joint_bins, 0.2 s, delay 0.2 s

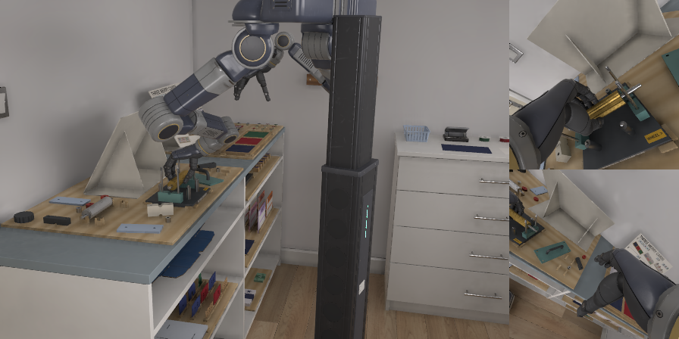R joints 88 51 -65 124 66 -91 -2, 387 -301 299, 0 0 -100, 94 34 0, 96, tips 15 -12 123, 21 106 124, 4 106 125, -13 107 122, -28 104 102. L joints 29 50 -122 99 -6 -91 114, 434 83 77, 25 7 -97, -92 -28 -26, 26, tips 15 -26 124, 21 -66 125, 5 -67 125, -12 -66 121, -28 -64 110. Torso joints 739. Base. Camera -606 1368 569, 49 -83 -27, -86 -51 1

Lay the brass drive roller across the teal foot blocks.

128 128 128 128 128 128 128 255 128 128 128 128 128 128 128 128 128 128 128 128 128 128 128 128 127 127 125 127 130 129 28 128 128 128 128 128 128 128 128 127 128 128 128 128 128 128 128 128 128 128
